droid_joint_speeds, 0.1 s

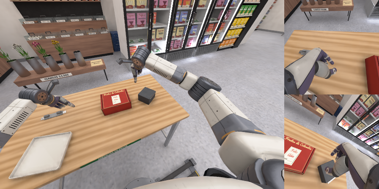R joints 77 25 -65 86 46 -84 55, 677 -89 256, 3 5 -100, 100 -2 3, 29, tips 15 17 124, 15 77 125, 6 43 74, -9 40 66, -21 39 60. L joints 48 52 -42 81 58 -69 68, 650 363 119, 5 -50 -86, -74 -60 31, 5, tips 15 -32 125, 16 -61 126, 6 -44 74, -10 -40 66, -21 -39 59. Torso joints 673. Base. Head -13 44. Camera 130 -19 629, 70 -16 -69, -22 -98 0

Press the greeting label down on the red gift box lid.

[0.00, 0.00, 0.00, 0.00, 0.00, 0.00, 0.00, 0.71, 0.000, 0.000, 0.000, 0.000, 0.000, 0.000, 0.000, 0.000, 0.000, 0.000, 0.000, 0.000, 0.000, 0.000, 0.000, 0.00, 0.00, 0.00, 0.00, 0.00, 0.00, 0.00, 0.94, 0.000, 0.000, 0.000, 0.000, 0.000, 0.000, 0.000, 0.000, 0.000, 0.000, 0.000, 0.000, 0.000, 0.000, 0.000, 0.000, 0.000, 0.000, 0.00, 0.00, 0.00]
